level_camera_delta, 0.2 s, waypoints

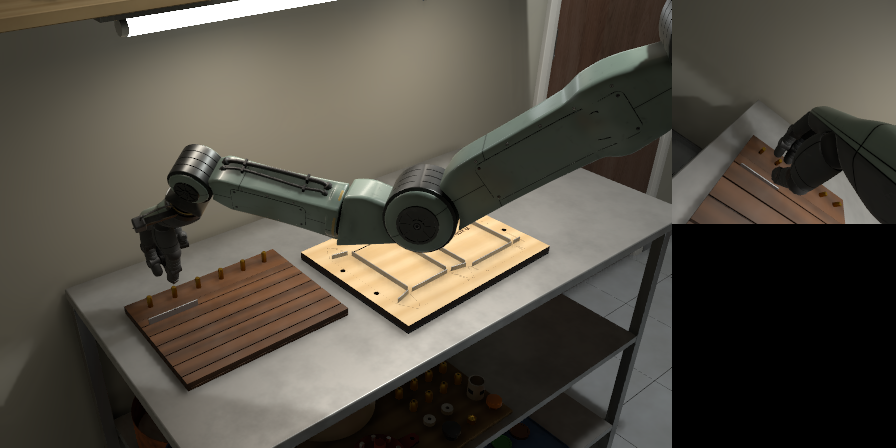R -302 682 1013, 0 100 0, -62 0 78, 15, tips 19 39 149, 31 73 150, 8 73 150, -13 48 80. Camera 798, 0 50 86, 100 1 0

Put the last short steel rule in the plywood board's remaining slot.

R500520500500500500499t500501499i500500500m500500500r500500500
